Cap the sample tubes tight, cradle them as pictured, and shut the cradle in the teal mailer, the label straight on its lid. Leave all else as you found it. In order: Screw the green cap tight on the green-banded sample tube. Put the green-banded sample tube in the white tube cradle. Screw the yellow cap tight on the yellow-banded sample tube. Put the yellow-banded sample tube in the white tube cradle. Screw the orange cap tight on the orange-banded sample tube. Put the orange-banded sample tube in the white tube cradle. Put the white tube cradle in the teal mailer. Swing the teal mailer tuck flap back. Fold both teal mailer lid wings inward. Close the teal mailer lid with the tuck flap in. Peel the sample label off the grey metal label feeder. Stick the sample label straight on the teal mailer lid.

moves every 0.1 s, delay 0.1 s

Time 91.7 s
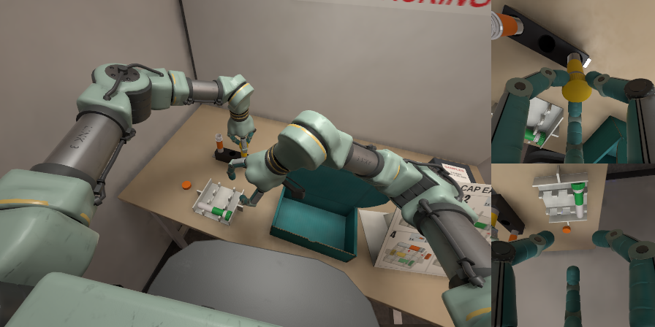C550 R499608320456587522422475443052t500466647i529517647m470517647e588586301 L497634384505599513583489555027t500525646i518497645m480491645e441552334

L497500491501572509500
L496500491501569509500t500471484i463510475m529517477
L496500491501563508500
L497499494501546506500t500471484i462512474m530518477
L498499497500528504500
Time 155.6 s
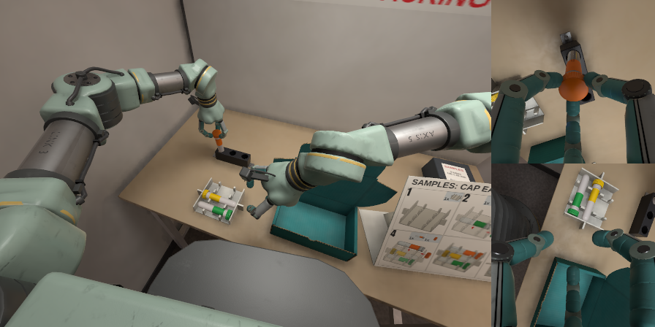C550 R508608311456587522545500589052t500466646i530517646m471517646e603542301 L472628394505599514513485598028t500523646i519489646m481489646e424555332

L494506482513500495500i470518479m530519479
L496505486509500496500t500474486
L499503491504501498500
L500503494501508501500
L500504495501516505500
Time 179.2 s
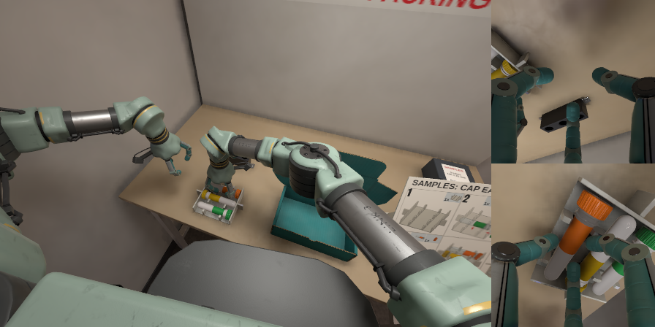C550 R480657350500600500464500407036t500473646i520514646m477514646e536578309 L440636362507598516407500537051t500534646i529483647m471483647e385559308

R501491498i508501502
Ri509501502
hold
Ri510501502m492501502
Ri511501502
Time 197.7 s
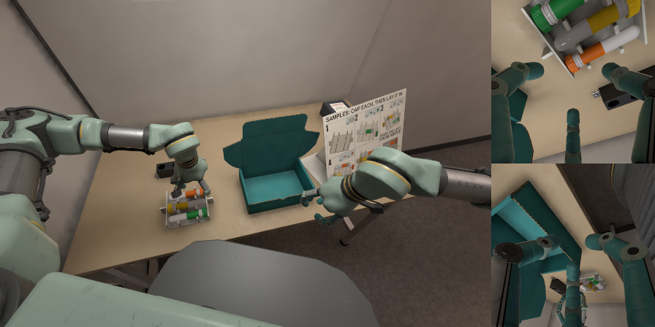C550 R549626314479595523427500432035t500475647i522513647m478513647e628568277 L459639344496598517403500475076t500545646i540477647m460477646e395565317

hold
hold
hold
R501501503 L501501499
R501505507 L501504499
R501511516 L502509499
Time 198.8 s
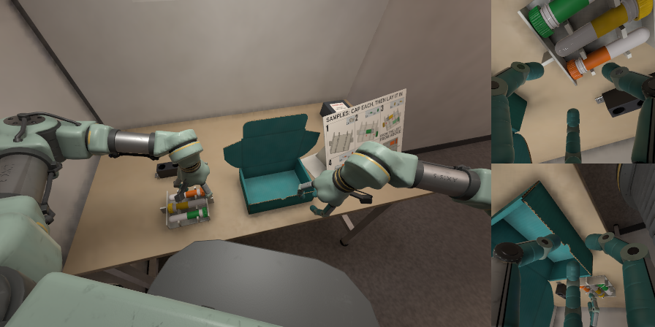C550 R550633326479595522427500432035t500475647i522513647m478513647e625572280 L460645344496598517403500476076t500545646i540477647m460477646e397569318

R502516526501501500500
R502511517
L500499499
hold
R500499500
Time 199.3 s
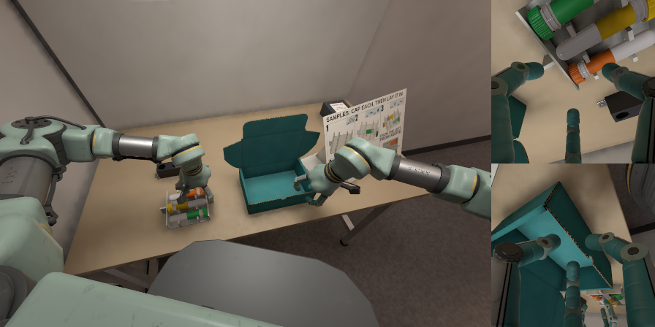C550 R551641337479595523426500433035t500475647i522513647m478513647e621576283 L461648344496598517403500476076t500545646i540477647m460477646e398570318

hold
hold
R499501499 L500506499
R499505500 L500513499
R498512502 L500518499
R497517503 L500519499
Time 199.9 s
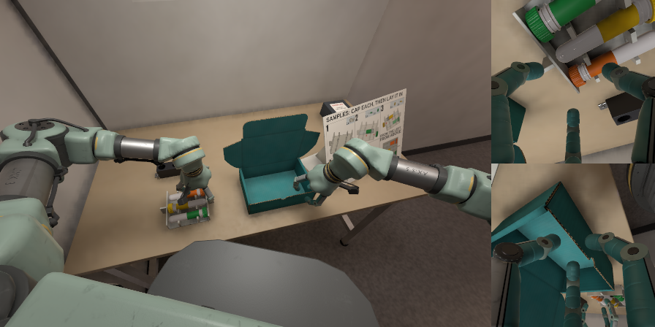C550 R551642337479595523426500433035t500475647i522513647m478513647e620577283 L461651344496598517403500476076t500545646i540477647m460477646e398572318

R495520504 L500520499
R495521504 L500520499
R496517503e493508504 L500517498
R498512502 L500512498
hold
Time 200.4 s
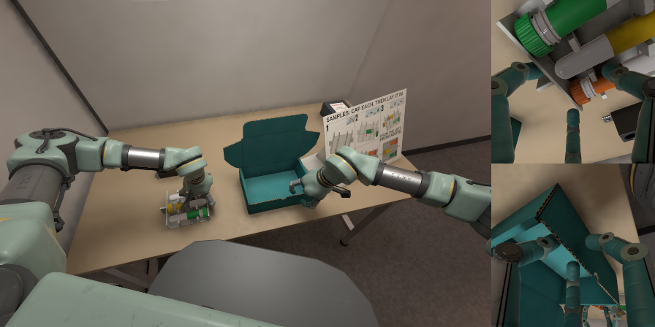C550 R549651339479595523426500433035t500475647i522513647m478513647e617581284 L461659344496598517403500476076t500545646i540477647m460477646e399577317

hold
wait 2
Rt500506500i495497500m505497500 Lt500495500i496503500m504502500
hold
Rt500506500i495497500m505497500 Lt500495500i496503500m504502500
Rt500506500i495497500m505497500 Lt500495500i495503500m504502500
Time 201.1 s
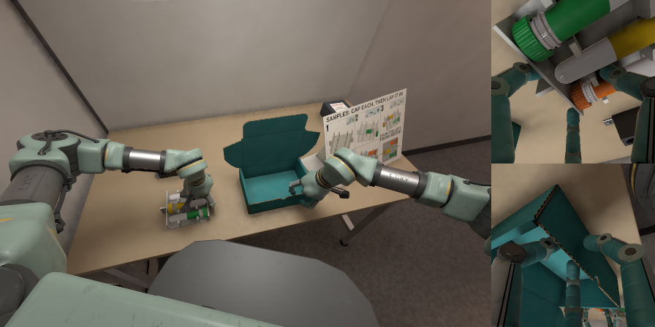C550 R549652340479595523426500433027t500479647i519511647m481511647e617582285 L461661344496598517403500476069t500542646i537479647m463478647e399578317

Rt500506500i495497500m505497500 Lm504503500
Rt500506500i495497500m505497500 Lt500496500i499500500m504503500
Rt500506499i495497499m506497499 Lt500496500m504503500
Rt500506499i495497499m506497499 Lt500501500m504503500
Rt500505500i495497500m505497500 Lt500501500m505503500
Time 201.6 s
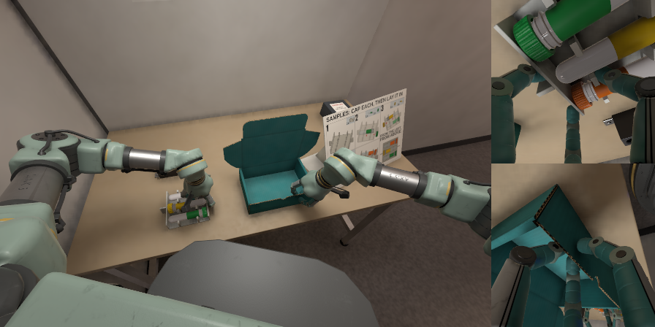C550 R549652340479595523426500433008t500489647i511506647m489506647e617582285 L461661344496598517403500476061t500537647i534480647m467481647e399578317

Rt500505500i499500500m504497500 L500499499
Rt500506500i500500499m505497500 Lt500496499i496503499m503502499
Rt500504498i494496497m505498497 Lt500489497i488508496m510507496
Rt500509494i486491492m511494492 Lt500483495i480512493m517512493
Rt500514490i479487486m518490486 Lt500482495i481512493m518513492
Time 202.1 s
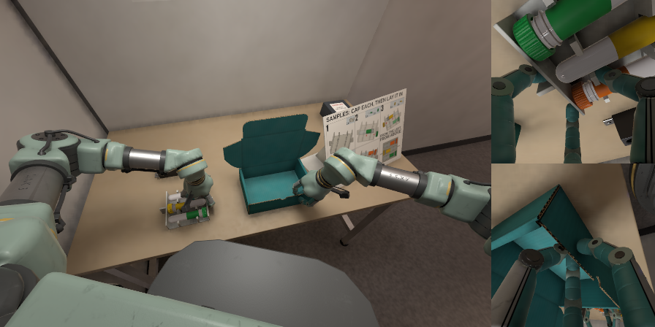C550 R549652340479595523426500433003t500493648i511507647m493504647e617582285 L461661344496598517403500476056t500537646i532481646m471482646e399578317

R499499499500501500500t500516490i478486485m519489486 L500496499t500481494i483513493m513512494
R497499498t500515491 L501493499t500480494i486514494m509511496
R494498496i479487486 L501488499t500481495i486515494m508511496e501492503
R490498493500502500500 L501484499i487516494e500490503
R487498491501504500500 L501479499e500486504
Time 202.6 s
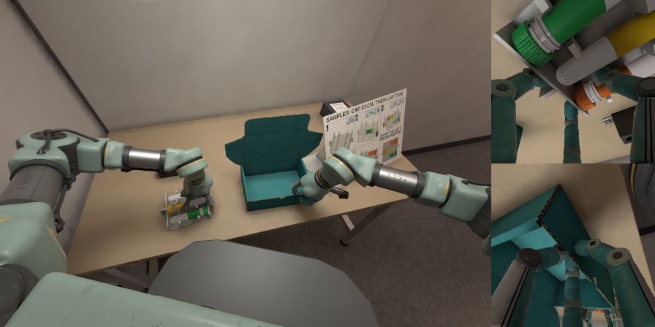C550 R548652339479595523425500433000t500494646i508506646m494502646e616582285 L461659344496598517403500476048t500537646i527481645m479485644e399577317

R486499489501505500500 L502476499i489516494m506510497
R486499487501507500500 L504471498
R486498486500509500500 L505468498i490518494m505510497
R487498485500511500500 L506465498
R488498485500511500500 L506465499
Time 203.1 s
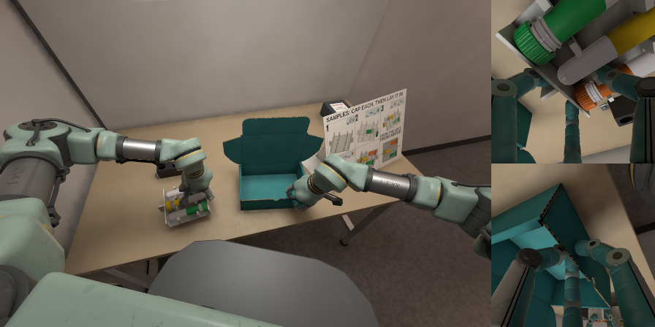C550 R543652335481595525420500440000t500494646i508506646m494502646e614584286 L462650344496598517403501476047t500538647i526482645m479486644e399571318

R489499485500512500500 L506466499i490518494m503510498
R490499485500512500500 L506469499
R491499485500512500500 L505473499
R492499485500512500500 L503480499t500479493i491518494m502510498
R492499486501512500500 L502487498
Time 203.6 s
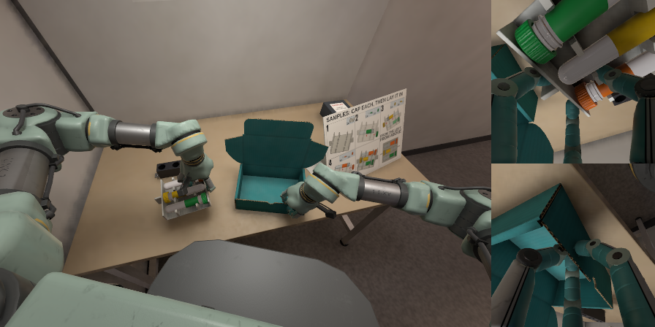C550 R538652329486595527411500455000t500494646i508506646m494502646e611587288 L464636344496598517403501476047t500539647i527483645m479487644e399564320

R493498487501511500500
R494498489501509500500 Li492518494m501510498
R496498492500507500500
R498499495 Li492517494m500510498
R499499497500502500500
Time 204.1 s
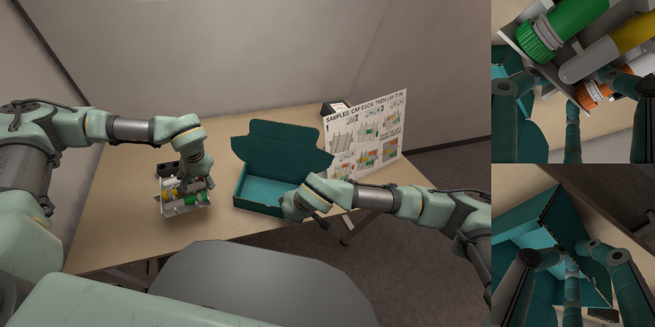C550 R535652324490595529405500468000t500494646i508506646m494502646e608590289 L465634344496598517403500476048t500539647i527484645m478487644e399563320

hold
hold
hold
R501498498501499500500
R501498498501497500500
R501498498501496500500
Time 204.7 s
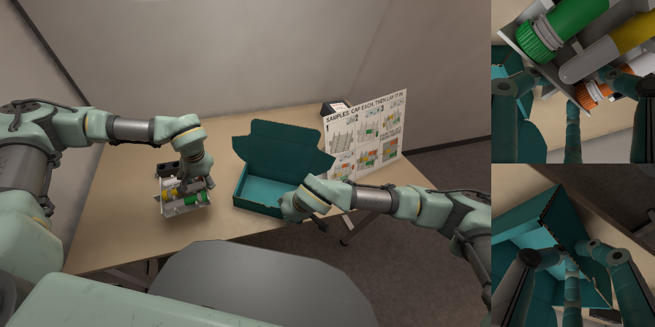C550 R535652324491595529405500470000t500494646i508506646m494502646e608590289 L465634344496598517403500476048t500539647i527484645m478487644e399563320

R500499498500495500500
R500499498
hold
hold
Rt500511493i485490490m515493490
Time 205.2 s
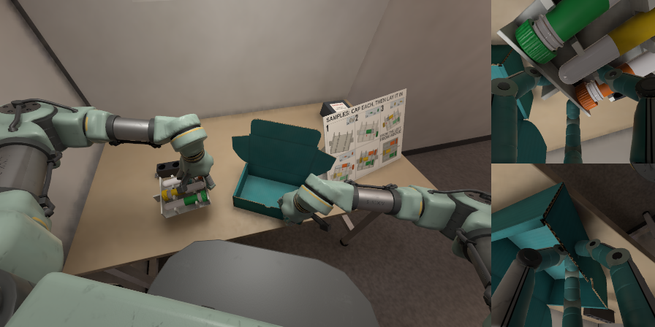C550 R535652323489595529406500465000t500494646i508506646m493502646e609590288 L465634344496598517403500476048t500539647i527484645m478487644e399563320

Rt500504498i495496497m505497497
Rt500499500i501500500m499500500
Rt500498500i502501500m498501500
Rt500497500i502501500m498502500
Rt500497500i503502500m497503500
Rt500488500i511506500m489508500
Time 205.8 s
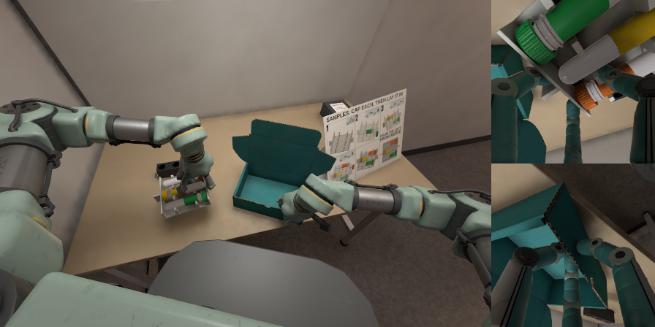C550 R535652324489595529406500465006t500490646i511508647m490503646e609590288 L465634344496598517403500476048t500539647i527484645m478487644e399563320

Rt500488500i510505500m488509500
Ri506503500m492506501
Ri502500500
R501497498
R501493497
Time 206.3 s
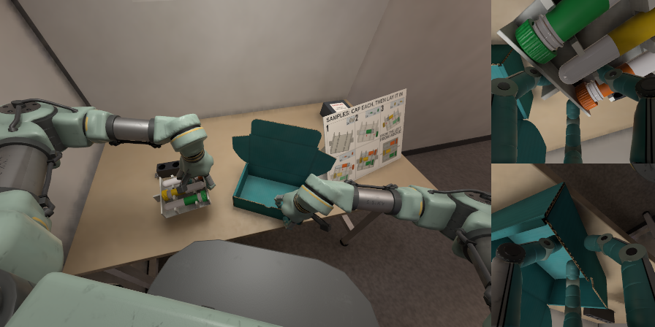C550 R535652323489595529406500465030t500478646i520512647m480511647e609590288 L465634344496598517403500476048t500539647i527484645m478487644e399563320

R502486495
R503475492
R506466489500500502500e512478501
R513459490501500505500e523477491
R520456492502500510500e535479476 L501498499500501501500
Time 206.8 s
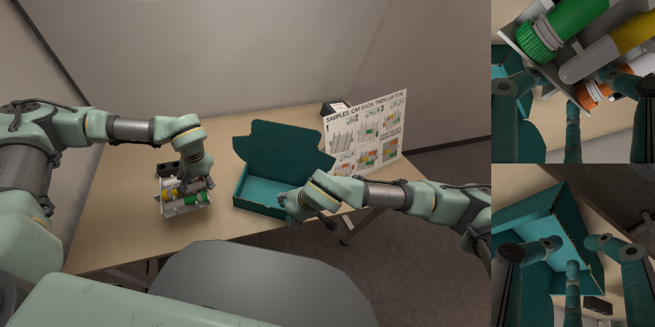C550 R536643321488595529406499465030t500477646i520512647m480511647e611585289 L465634344496598517403500476048t500539647i527484645m478487644e399563320

R530451496502500517500 L506498499499502501500
R537447498502499522500 L515498499499504501500
R543444499502499526500 L530498500499509502500
R545442500502499527500 L545498501500514502500e540498522
R545444506502499527500 L557497502500518503500e553496526
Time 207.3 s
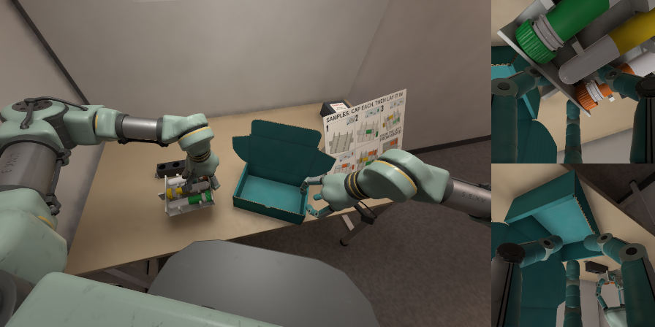C550 R549622320463587531410475464030t500477646i520512647m480512647e630577271 L471634344496599516402499482048t500539647i527484645m478488644e403563323

R544447513501499528500 L565498502500520503500e562495526
R543454525501499528500 L568498502499521503500
R543460536500499528500 L569498502499522503500
R542464545500498528500 L569498503499522503500
R540467549500497528500 L568498503500521502500
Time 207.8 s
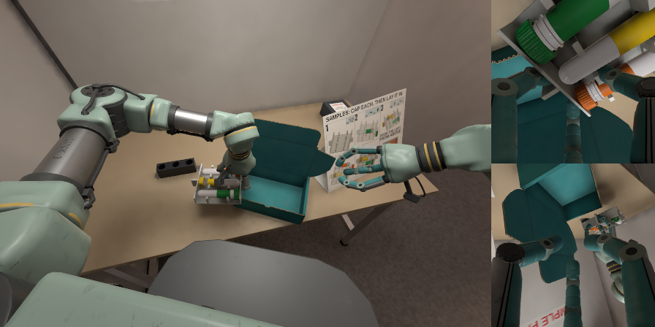C550 R567601330432566531427442463030t500477646i520512647m480512647e641571250 L498634346497599517401495512048t500539647i527484645m478488644e428561333

R538469548500497527500 L564499502500518502500
R534472544500497524500 L558500501500514501500
R526478534500498519500 L552503501500509501500t500477493m499510499
R517484523500498513500 L546505501
R508491511500499507500 L540506500
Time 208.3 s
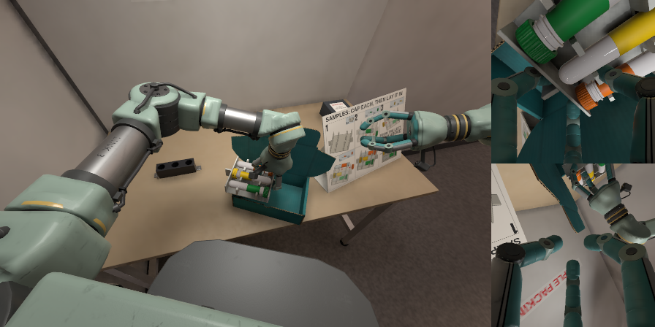C550 R581589348412538527454420461030t500477646i520512647m480512647e635575260 L524635347498599516406493534048t500539647i527484645m478488645e454561335

L534505500
L526503499
L518502499
R498498499 L509500500
hold
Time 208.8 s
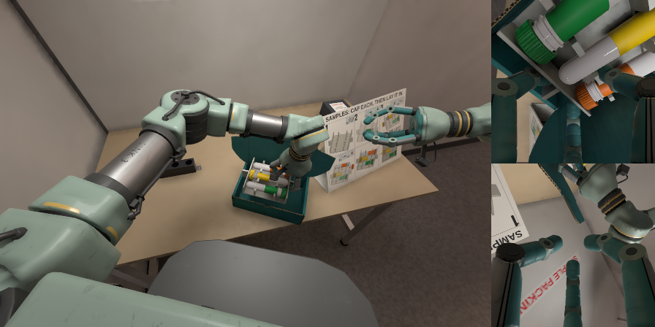C550 R583588350410534527458418461030t500477646i520512647m480512647e633575264 L537637347498599516406493534048t500539647i527484645m478488645e468564332

hold
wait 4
L498498499
R497498498 L497497499
hold
hold
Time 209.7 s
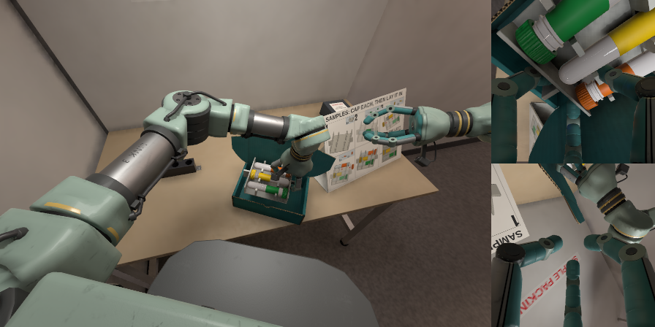C550 R583588350410534527457419461030t500477646i520512647m480512647e633575264 L537637348499599517406493534048t500539647i527484645m478488645e469564332

hold
hold
L500500498
L502503498501501500500
L504508497
L505512496
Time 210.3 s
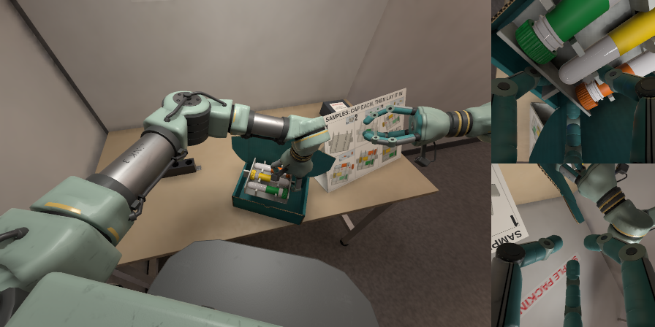C550 R583588350410534527457419461030t500477646i520512647m480512647e633575264 L538638348499599517407493535048t500539647i527484645m478488645e469565332

L503518496
L501524497
L499529499
L499532499
L499531499
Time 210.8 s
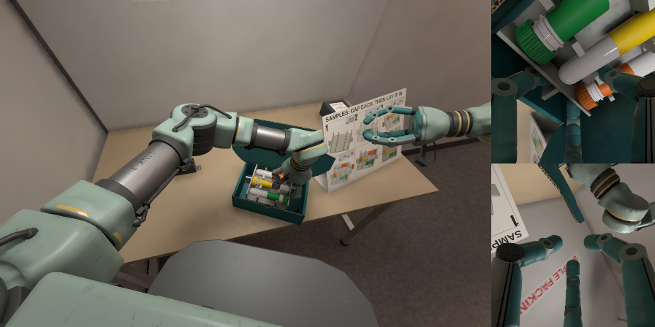C550 R583588350410534527457419461030t500477646i520512647m480512647e633575264 L539648347499599517407493535048t500539647i527484645m478488645e471571331

L499528498
L498522498
L498516499
L498510499
L499506499
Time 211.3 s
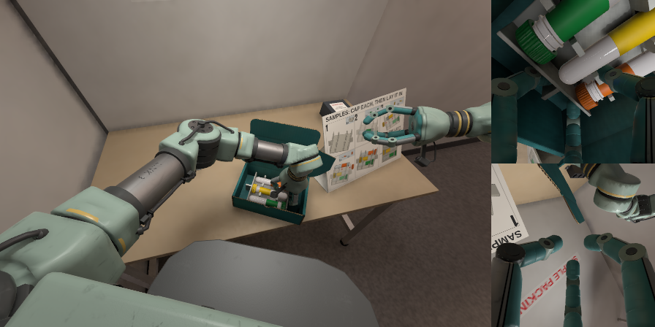C550 R583588350410534527457419461030t500477646i520512647m480512647e633575264 L539659347499599517407493535048t500539647i527484645m478488645e473579328

hold
hold
hold
L499501499500501500500t500488497i495507498m501504499
Lt500499500i500500501m501500500
Lt500501500i501499500m499499500
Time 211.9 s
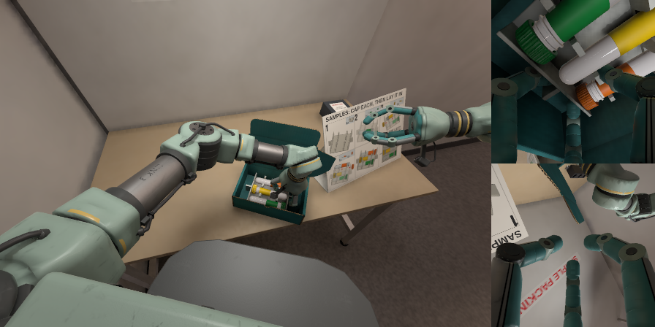C550 R583588350410534527457419461030t500477646i520512647m480512647e633575264 L540660347499598518407493536048t500540647i526484645m478488645e473580328

Lt500502500i503499500m497499500
Lt500503500i504499500m496498500
hold
hold
Lt500498500m499500500
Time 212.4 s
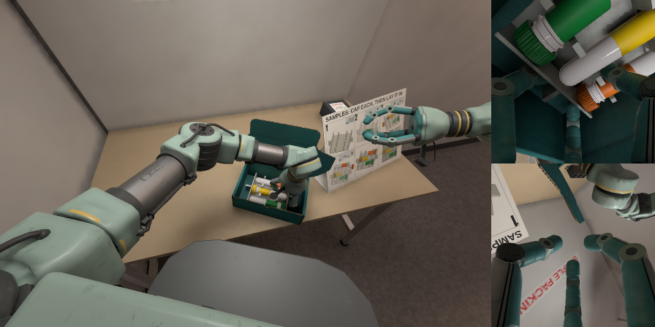C550 R583588350410534527457419461030t500477646i520512647m480512647e633575264 L539661347499598517407493536057t500544647i530482645m474485645e473581328

L498496499t500497500
L498494499
L499490499
L499484498
L498477497
L498468497
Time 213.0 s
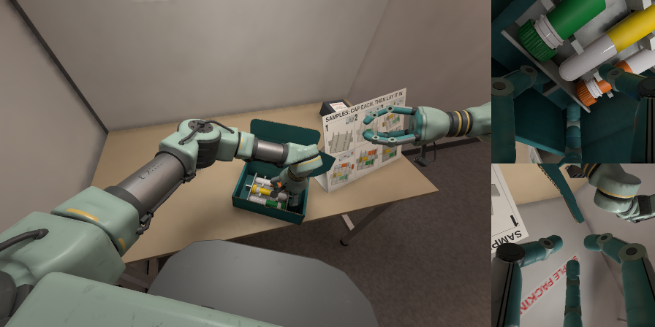C550 R583588350410534527457418461030t500477646i520512647m480512647e633575264 L539656347499598518407493536055t500542647i531482645m474485645e472578329

L497462496
L498458495i502499500m495497501
L498462495t500499499m493496501
L498471496i503499501m493496501
L498482497i502499501m495497501
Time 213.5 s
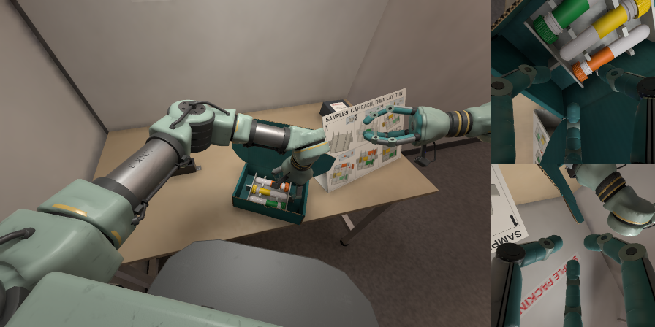C550 R583588350410534527457419461030t500477646i520512647m480512647e633575264 L539642345499598518407493536060t500541647i532481645m469483646e470569331

L498491498
hold
hold
hold
L493494499499501497500t500492500i493504500m507504500
L486488498498502495500t500488500i490506500m510505500
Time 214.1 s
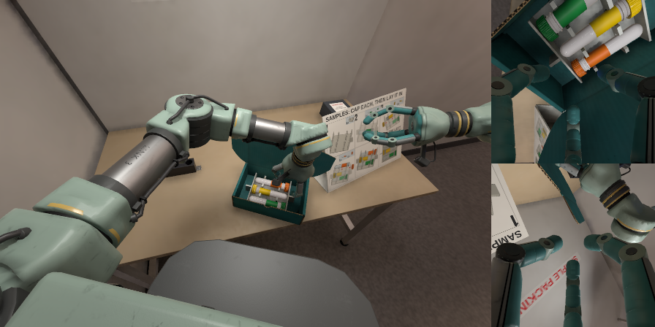C550 R583588350410534527457418461030t500477646i520512647m480512647e633575264 L539639345499598517407493536063t500540646i534481646m466481646e470566332

L473476498496504489500t500488500i490506500m510505500e452494509
L461466497495507485500t500498499i497502499m503501499e431492509
L450458497493509480500t500493498i491505497m510506497e412493505
L445455497493510478500t500499500i499500500m501501500
R498499499 L443453501492511477500t500493499i493504498m507504498
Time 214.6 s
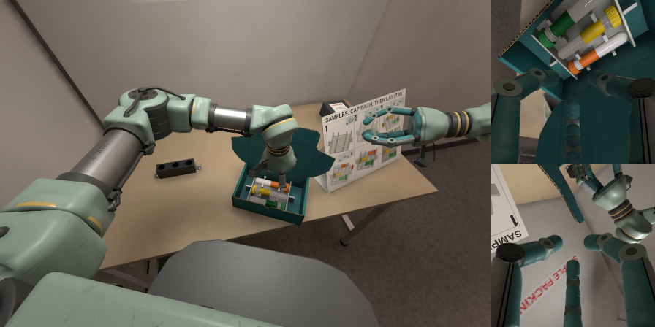C550 R583588350410534527457419461030t500477646i520512647m480512647e633575264 L526628344519598510411513544035t500526645i521488645m479488645e448564335

L443454507493511476500t500500502i501499502m499499502
L443456514493511476500t500498499i496502499m504502499
L443458520494510476500t500492497i489506496m511507496
R497499499 L443459523494510476500t500501501i502499501m498499501
R494500500 L444460524495510475500
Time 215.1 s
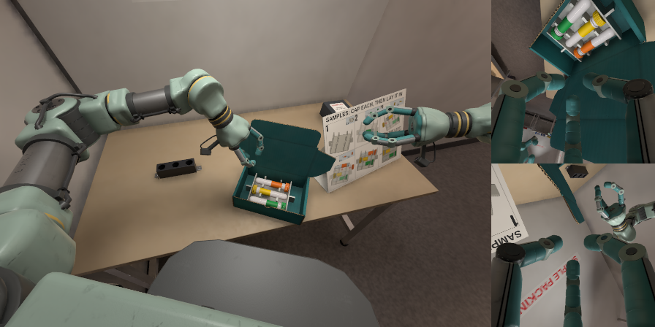C550 R583588350410534527457419461030t500477646i520512647m480512647e634576264 L503609348552585495429546553019t500520644i514491643m486492643e410565326

R487503502 L450464528495509476500t500505502
R480507504 L459469533496508477500
R473510507 L472476542496508477500
R468513508 L485484549497508476500
R467513509500501500500 L508493546497508476500
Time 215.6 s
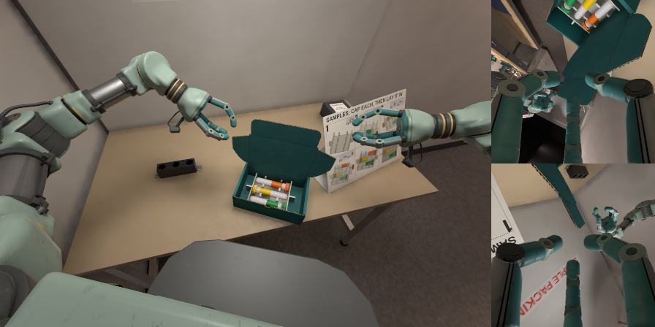C550 R576591353410534527457419461030t500477646i520512647m480512647e633578266 L486595363577562482457570556034t500525647i522487647m478487647e396567318

R469512508 L526501538498507476500
R476508505 L536506524498506480500
R484505502 L533507513499504485500
R491502500 L522504504
L510501500500500496500
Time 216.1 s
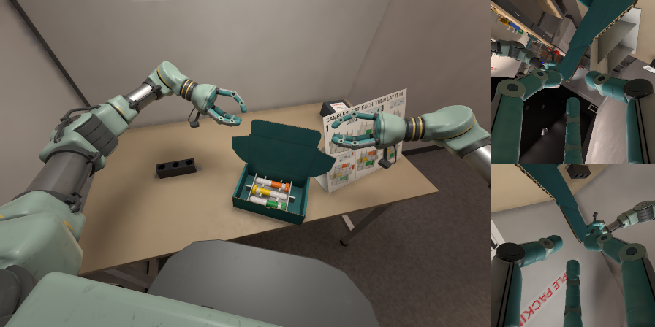C550 R565595355410534528457418461030t500477646i520512647m480512647e629582269 L496595376589536472485581556034t500525647i522487647m478487647e414574326

hold
hold
hold
hold
hold
R501498499
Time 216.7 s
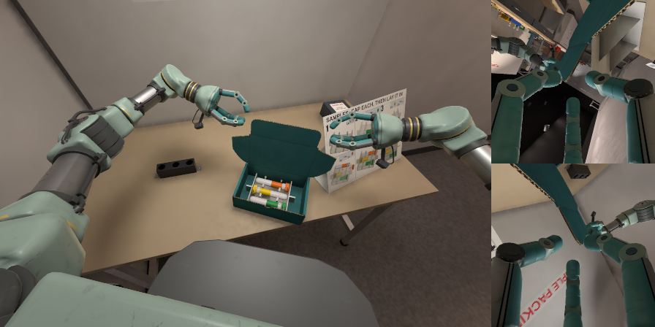C550 R565596356410534528457419461030t500477646i520512647m480512647e629582269 L498596376590534473486582556034t500525647i522487647m478487647e417576327

L501499497
hold
hold
hold
R497500499 L502499497
R493501501 L506501496
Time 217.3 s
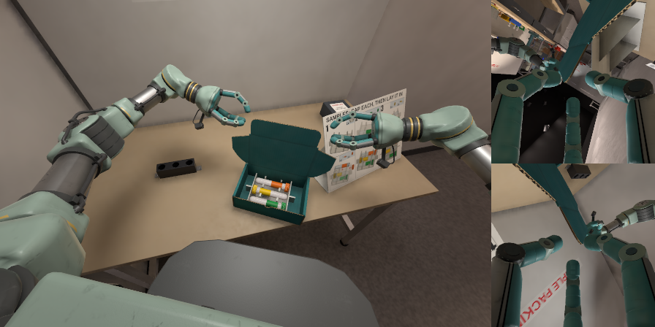C550 R565596356410534528457419461030t500477646i520512647m480512647e629582269 L498596376590534473486581556034t500525647i522487647m478487647e417576327

R486504503 L512503494
R480506505 L518506493
R476507507 L522507492
R475507507 L523508492
R480506505 L519506493
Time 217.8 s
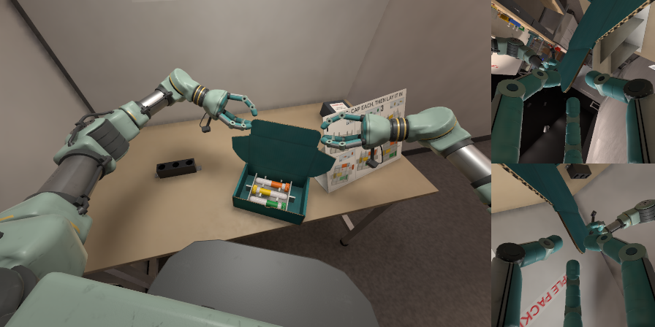C550 R558598358410534528457419461030t500477646i520512647m480512647e626584272 L504598374590534472487582556034t500525647i522487647m478487647e419578327

R486504503 L513503495
R493502501 L507501496
hold
R498499499
hold
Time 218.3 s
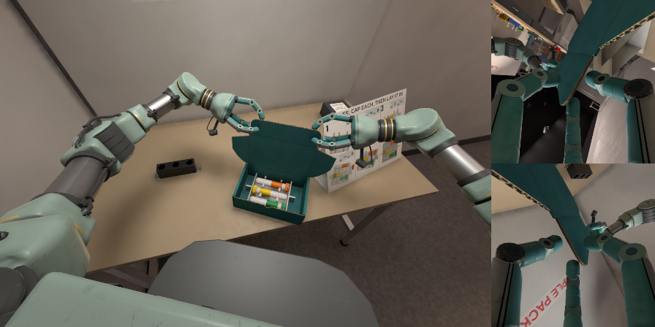C550 R554600360410534528457419461030t500477646i520512647m480512647e624586274 L509600373590534473486581556034t500525647i522487647m478487647e421580327

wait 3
Rt500505500i495497500m505497500 Lt500495500i496503500m504502500
hold
Rt500505500i495497500m505497500 Lt500495500i496503500m504503500
Rt500505500i495497499m506497499 Lt500495500i495502500m504503500
Rt500505500i495497499m505497499 Lt500495500i495502500m504503500
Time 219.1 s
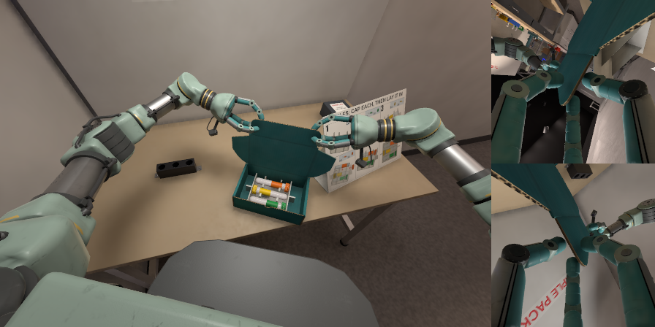C550 R554600360410534528457419461020t500482646i516509647m484509647e624586274 L509600373590534473486581556025t500520647i518490647m482489647e421580327

Rt500505500i495498500m505497500 Lt500495500i495502500m505502500
Rt500505500i496498500m504498500 Lt500495500i495503500m505502500
Rt500505500i496498500m504498500 Lt500495500i496503500m505502500
Rt500505500i496497500m505497500 Lt500495500i495503500m505503500
Rt500501500i500500499 Lt500497500i495503500m505503500
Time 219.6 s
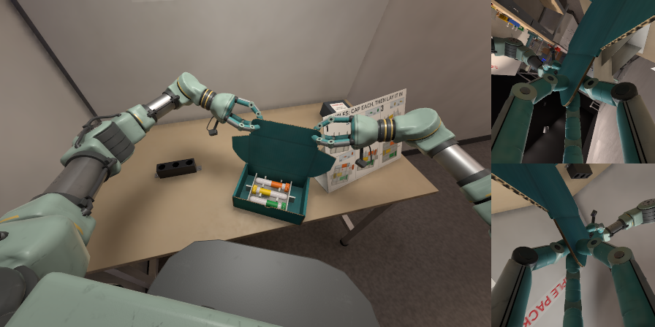C550 R554600360410534528457419461006t500490647i510506647m491505647e624586274 L509600373590534473486581556010t500513647i511493647m488493647e421580327

Rt500501499i498499499 Lt500501500i497502500m505503500
Rt500509495i487492493m511494493 Li500500499m506503499
Rt500518490i477487485m520489485 Lt500494498i492505496m507503496
Rm520490485 Lt500485493i481511488m517509488
Ri478487485m520489485 Lt500482490i477513484m521511484
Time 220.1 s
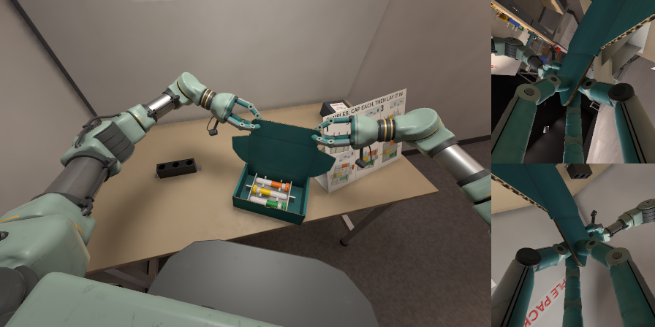C550 R554600360410534528457419461000t500493646i509505647m494503646e624586275 L509600373590534473486581556002t500510647i509495647m493497647e421580327

Ri478487484 Li477513484
R500498498502500500500 L499498498502500500500i477514483
R500498496505500499500 L498498497505500498500t500484491m520509486
R499498494511500497500 L498498494511500496500i476514482
R498499491518500495500t500516490i477486483m521488483 L497499491518500493500t500484490i475515481m521509485
R497500488525500493500t500519488i475484480m524487480 L496499488524500491500t500482488i473517478m524511482
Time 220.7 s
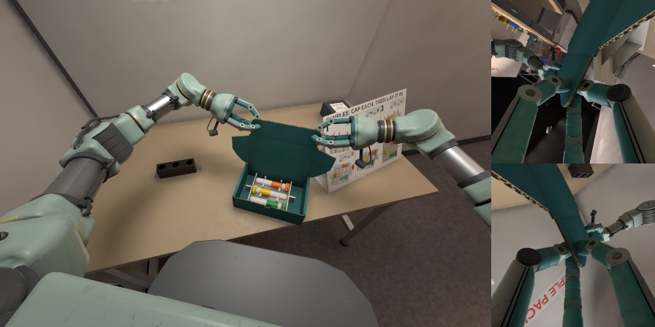C550 R553600359410534529456421457000t500493646i508505647m494503646e624586273 L509600372590534474488579560000t500507646i508495647m494498646e419581326

R496501486530500492500 L495501487529500490500t500481488
R496503486533500491500t500521486i473483478m526486478 L495503486531501489500t500480487i472518476m526511480
R496505487533499491500m527486477 L495504487532501489500t500479486m527511479
R497507488533499491500i474482478 L495506488532501489500i473519476m528510480
R497508488532499492500i475481478 L496508489531500489500
